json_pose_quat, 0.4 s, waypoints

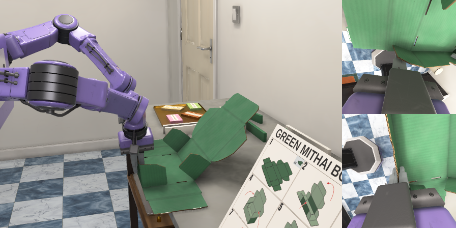R 498 -102 44, 5 29 -96, 100 1 6, 7. L 493 129 38, 0 -32 -95, 2 -95 32, 0. Base. Camera 376 -1270 539, 18 94 -27, 98 -20 -3
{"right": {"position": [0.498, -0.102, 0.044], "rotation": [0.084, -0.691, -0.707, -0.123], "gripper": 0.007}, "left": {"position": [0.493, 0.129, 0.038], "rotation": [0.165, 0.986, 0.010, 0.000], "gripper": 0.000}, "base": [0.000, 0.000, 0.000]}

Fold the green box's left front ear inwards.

{"right": {"position": [0.497, -0.103, 0.042], "rotation": [0.085, -0.691, -0.707, -0.123], "gripper": 0.000}, "left": {"position": [0.543, 0.091, 0.043], "rotation": [0.143, 0.989, 0.003, -0.043]}, "base": [0.000, 0.000, -0.001]}
